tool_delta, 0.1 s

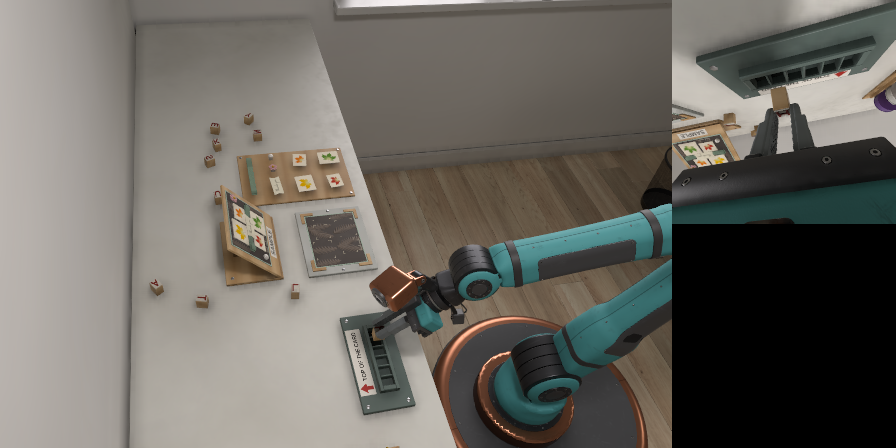R 173 1013 616, -70 70 -15, 21 0 -98, 17. Base. Camera 1907, 6 75 66, 100 -8 0

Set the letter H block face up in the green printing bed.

R506500505500500500484 B500500500
